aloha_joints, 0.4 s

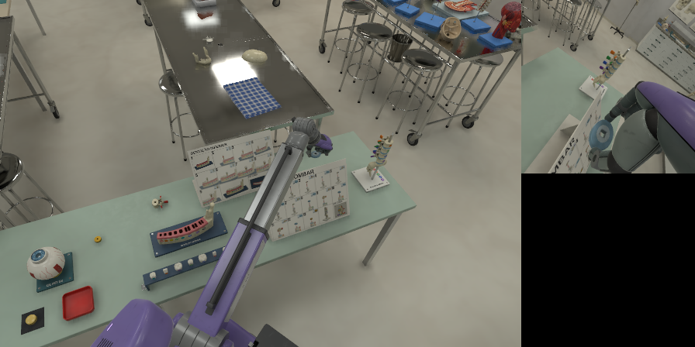R joints 82 109 275 -19 -78 41, 122 -816 394, 9 -2 -100, -54 -84 -3, 21, tips 15 16 122, 15 73 123, 7 32 73, -8 29 66, -17 31 58. Torso joints 606. Base. Camera -208 123 1390, 35 -54 -76, -82 -57 3
[1.429, 1.894, 0.275, -0.339, -1.367, 0.723, 0.23, 0.015, 0.016, 0.122, 0.015, 0.073, 0.123, 0.007, 0.032, 0.073, -0.008, 0.029, 0.066, -0.017, 0.031, 0.058, 0.606, 0.000, 0.000, 0.000]

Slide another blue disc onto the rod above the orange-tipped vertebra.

[1.430, 1.894, 0.275, -0.338, -1.367, 0.722, 0.06, 0.016, 0.024, 0.121, 0.016, 0.064, 0.122, 0.007, 0.032, 0.073, -0.008, 0.029, 0.065, -0.017, 0.030, 0.060, 0.606, -0.054, -0.070, -0.008]
